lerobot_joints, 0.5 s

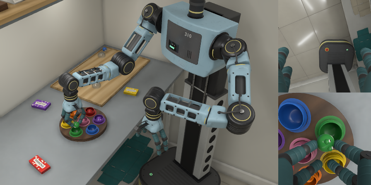R joints 37 2 -5 64 4 -101 8, 561 -223 69, -1 0 -100, 100 -7 -1, 23, tips 18 -18 131, 19 22 131, -19 12 129, -19 -12 128. L joints 56 45 -72 114 -114 93 -26, 411 151 135, 0 0 -100, 0 -100 0, 112, tips 19 66 131, 19 -66 131, -19 -66 131, -19 66 131. Torso joints 775. Base. Camera 1042 808 1051, -52 -61 -59, -77 64 2
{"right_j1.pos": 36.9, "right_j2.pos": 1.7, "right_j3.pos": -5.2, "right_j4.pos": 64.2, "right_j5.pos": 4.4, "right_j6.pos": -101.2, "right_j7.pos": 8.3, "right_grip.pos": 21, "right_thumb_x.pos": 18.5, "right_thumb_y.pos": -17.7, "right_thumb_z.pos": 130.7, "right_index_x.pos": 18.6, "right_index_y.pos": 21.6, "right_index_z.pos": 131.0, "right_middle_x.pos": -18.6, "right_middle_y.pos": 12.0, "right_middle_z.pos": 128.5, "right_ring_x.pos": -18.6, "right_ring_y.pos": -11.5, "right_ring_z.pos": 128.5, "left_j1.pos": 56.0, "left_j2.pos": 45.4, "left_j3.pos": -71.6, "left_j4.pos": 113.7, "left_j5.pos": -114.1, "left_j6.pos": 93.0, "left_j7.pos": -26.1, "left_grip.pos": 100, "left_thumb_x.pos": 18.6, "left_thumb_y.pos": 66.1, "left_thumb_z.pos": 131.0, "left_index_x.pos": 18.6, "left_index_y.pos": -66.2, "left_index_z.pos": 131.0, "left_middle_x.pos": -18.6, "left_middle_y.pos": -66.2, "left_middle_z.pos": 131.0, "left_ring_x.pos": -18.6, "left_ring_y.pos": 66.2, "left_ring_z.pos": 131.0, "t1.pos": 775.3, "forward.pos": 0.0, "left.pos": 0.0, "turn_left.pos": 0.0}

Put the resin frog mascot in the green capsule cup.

{"right_j1.pos": 40.0, "right_j2.pos": 0.7, "right_j3.pos": -6.2, "right_j4.pos": 59.2, "right_j5.pos": 4.3, "right_j6.pos": -98.9, "right_j7.pos": 7.4, "right_grip.pos": 8, "right_thumb_x.pos": 18.5, "right_thumb_y.pos": -12.4, "right_thumb_z.pos": 129.2, "right_index_x.pos": 18.6, "right_index_y.pos": 12.8, "right_index_z.pos": 128.4, "right_middle_x.pos": -18.6, "right_middle_y.pos": 11.9, "right_middle_z.pos": 128.0, "right_ring_x.pos": -18.6, "right_ring_y.pos": -11.6, "right_ring_z.pos": 128.2, "left_j1.pos": 56.0, "left_j2.pos": 45.4, "left_j3.pos": -71.6, "left_j4.pos": 113.7, "left_j5.pos": -114.1, "left_j6.pos": 92.9, "left_j7.pos": -26.2, "left_grip.pos": 100, "left_thumb_x.pos": 18.6, "left_thumb_y.pos": 66.1, "left_thumb_z.pos": 131.0, "left_index_x.pos": 18.6, "left_index_y.pos": -66.2, "left_index_z.pos": 131.0, "left_middle_x.pos": -18.6, "left_middle_y.pos": -66.2, "left_middle_z.pos": 131.0, "left_ring_x.pos": -18.6, "left_ring_y.pos": 66.2, "left_ring_z.pos": 131.0, "t1.pos": 775.3, "forward.pos": 0.1, "left.pos": 0.0, "turn_left.pos": 0.0}
